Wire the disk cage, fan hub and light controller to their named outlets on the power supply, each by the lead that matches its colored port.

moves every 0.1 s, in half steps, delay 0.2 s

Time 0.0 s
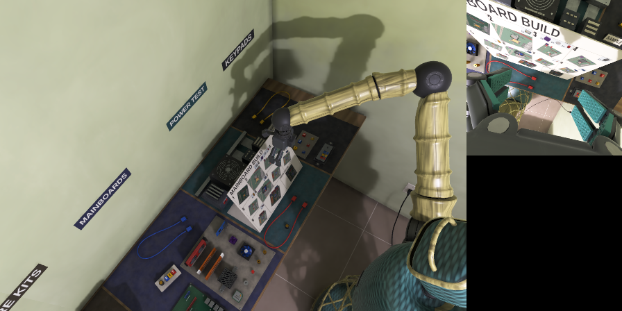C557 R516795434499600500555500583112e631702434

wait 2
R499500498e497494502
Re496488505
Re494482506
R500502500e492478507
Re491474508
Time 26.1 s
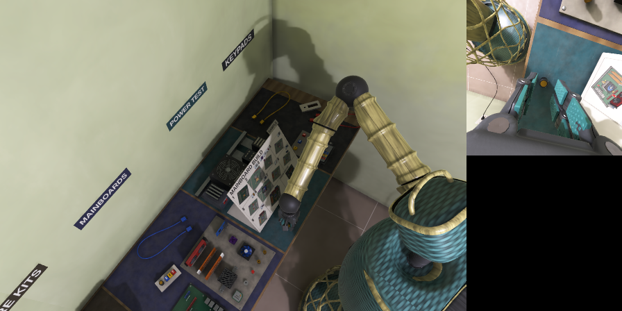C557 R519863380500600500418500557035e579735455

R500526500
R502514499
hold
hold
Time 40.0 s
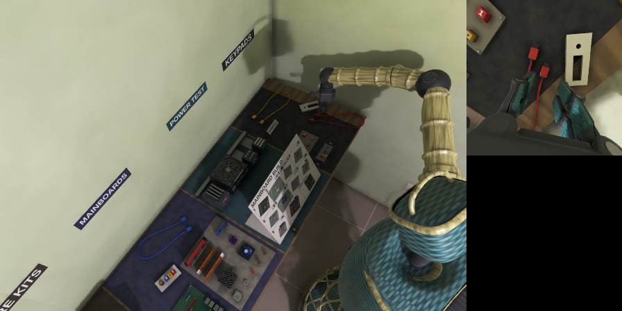C557 R582856542500600500514500599045e661747468

R498496497
hold
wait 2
R499514494500500500491
R499528491500500500485
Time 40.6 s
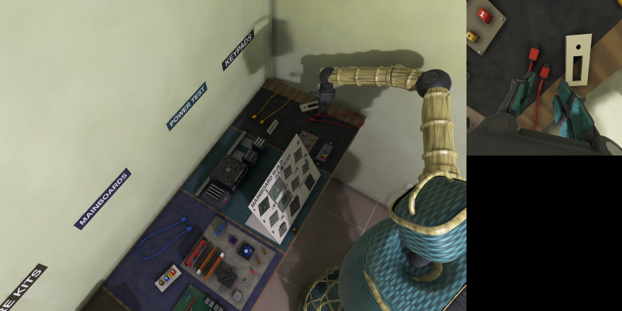C557 R582856542500600500514500599045e661747468

R500536493
R500538496
R500536496
R498530497
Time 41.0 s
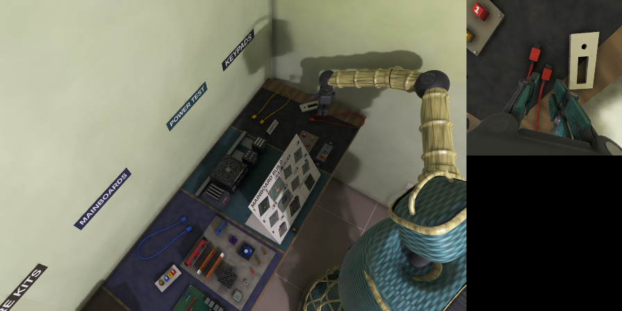C557 R582861541500600500514500599030e660748468

R499522498
R502518499
hold
R499502498
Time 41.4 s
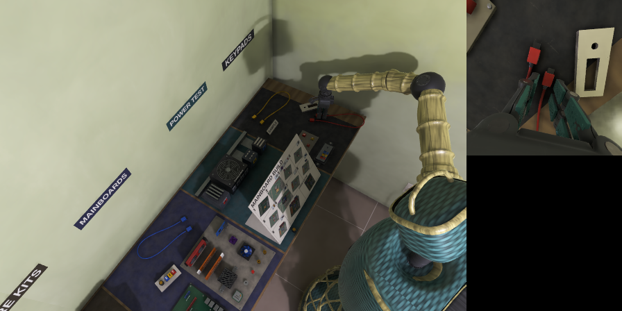C557 R582869541500600500514500599030e658752469

R499498498
hold
hold
hold
hold
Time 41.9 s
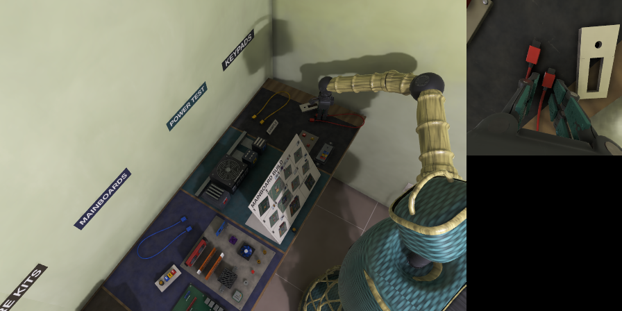C557 R582869541500600500514500599030e658752469

R500498500
hold
hold
hold
R499500498500500500470
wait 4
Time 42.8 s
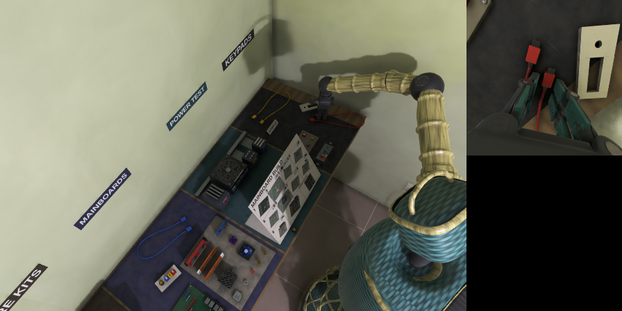C557 R582870541500600500514500599030e658752469

hold
hold
hold
R499486498e506498499
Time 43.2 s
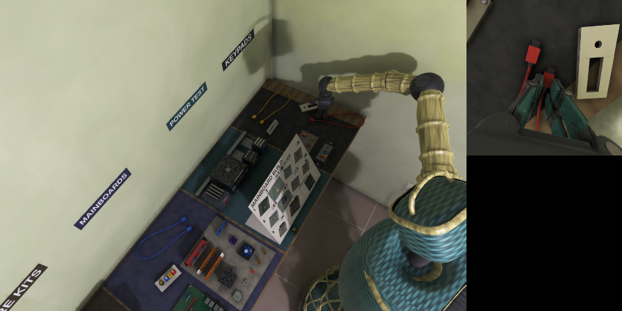C557 R582870541500600500514500599016e658752469

R500468500e510488497
R505444497e519476493
R514426492e535470488
R524412486e548462483
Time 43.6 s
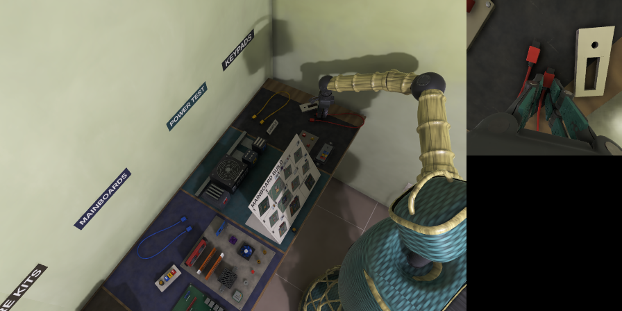C557 R582865541500600500514500599016e661749469

R536406483499500498500e558458477
R544404481e564462474
R545404478e567470472
R539402479
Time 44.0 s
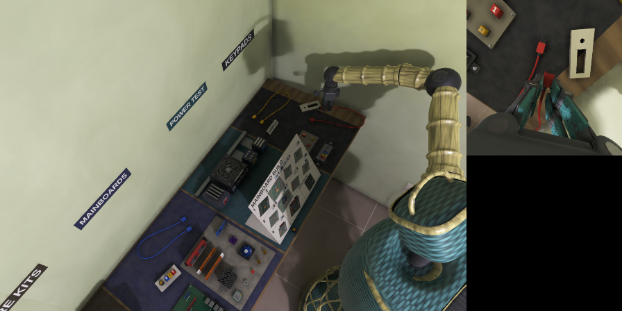C557 R587849539500600500514500599016e670743465

R526398482
R508394486
R488394491e506468487
R466398494e484466496
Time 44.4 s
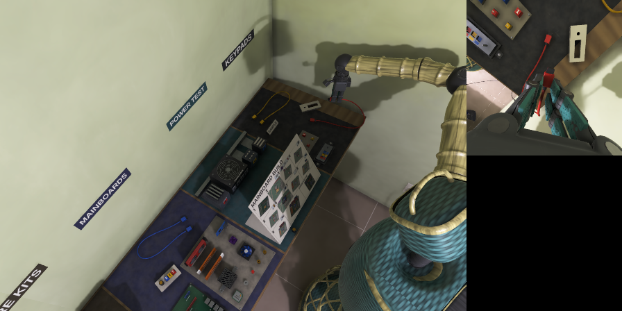C557 R596827534499600500514500599016e683736459

R449406500e463460501
R437414503e448458506
R428420504e437460507
R422422507e430460507
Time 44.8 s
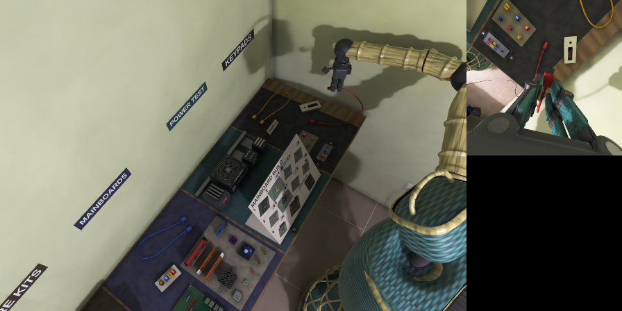C557 R588803533500600500514500599016e677725458

R422424507e429464505
R422422507e428466504
R422424507e425468503
R422424507e424472501
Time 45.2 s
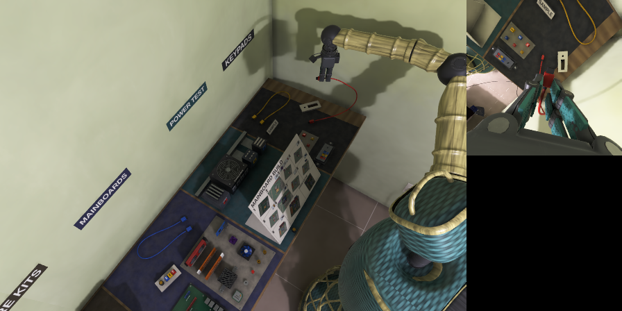C557 R574788535500600499514501599016e666719459

R422424507
R425424507
R430422507
R440420505
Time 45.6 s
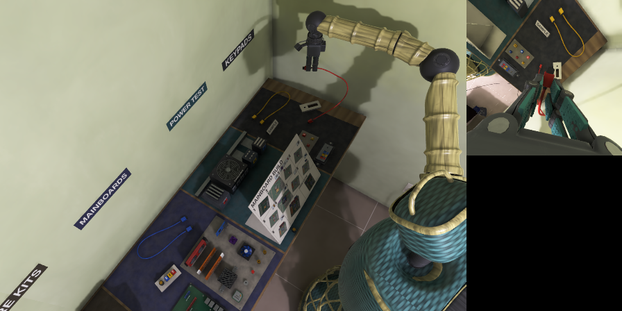C557 R557771537500600499514501599016e648713459

R453418503e438482490
R469422502
R482434501
R491448501
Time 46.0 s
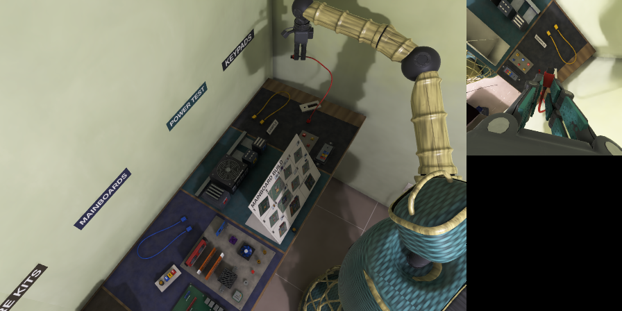C557 R543751538500600499514501599016e629706457

R497462499
R499478498
R499490498
hold
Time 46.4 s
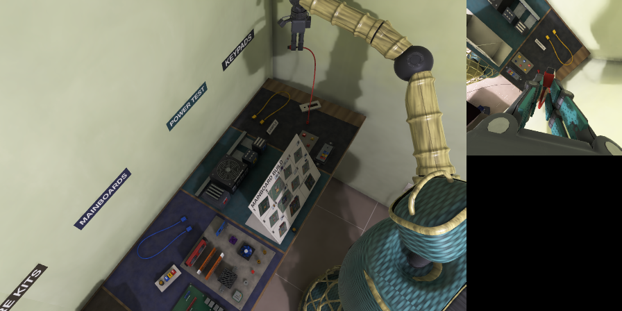C557 R541740538500600500514500599016e624704455

hold
hold
hold
hold
